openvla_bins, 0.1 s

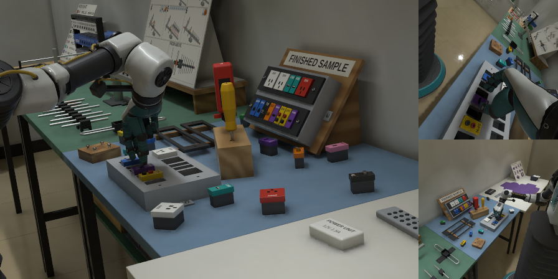R -145 34 1454, 10 96 26, -39 -20 90, 33, tips 15 23 124, 24 71 126, 6 71 125, -10 40 62, -22 40 56. Base. Camera 455, -10 -96 -25

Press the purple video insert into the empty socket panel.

127 129 131 127 128 128 87 128 128 128 128 128 128 128 128 128 128 128 128 128 128 128 128 128 128
